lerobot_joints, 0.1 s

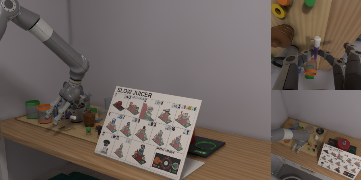R joints -26 34 -32 108 30 67 119, 564 103 92, -5 37 -93, -99 -13 0, 9, tips 0 -17 175, 30 98 175, 0 15 177, -30 98 175. Torso joints 795. Base. Camera -353 -1334 595, 68 70 -22, 72 -70 -2
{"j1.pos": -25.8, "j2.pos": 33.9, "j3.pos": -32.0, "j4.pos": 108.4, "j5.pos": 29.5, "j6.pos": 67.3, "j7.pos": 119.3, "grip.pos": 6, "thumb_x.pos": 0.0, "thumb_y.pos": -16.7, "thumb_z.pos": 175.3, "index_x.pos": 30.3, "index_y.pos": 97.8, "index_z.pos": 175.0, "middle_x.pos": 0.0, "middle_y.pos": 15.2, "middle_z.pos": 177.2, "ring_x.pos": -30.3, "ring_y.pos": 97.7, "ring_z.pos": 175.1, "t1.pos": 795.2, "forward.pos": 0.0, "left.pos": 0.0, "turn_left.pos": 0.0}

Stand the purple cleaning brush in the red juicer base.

{"j1.pos": -30.1, "j2.pos": 31.7, "j3.pos": -38.5, "j4.pos": 108.3, "j5.pos": 20.9, "j6.pos": 64.9, "j7.pos": 126.2, "grip.pos": 0, "thumb_x.pos": 0.0, "thumb_y.pos": -4.7, "thumb_z.pos": 170.2, "index_x.pos": 30.3, "index_y.pos": 94.5, "index_z.pos": 176.6, "middle_x.pos": 0.0, "middle_y.pos": -3.8, "middle_z.pos": 169.2, "ring_x.pos": -30.3, "ring_y.pos": 94.4, "ring_z.pos": 176.7, "t1.pos": 795.1, "forward.pos": 0.0, "left.pos": 0.0, "turn_left.pos": 0.0}
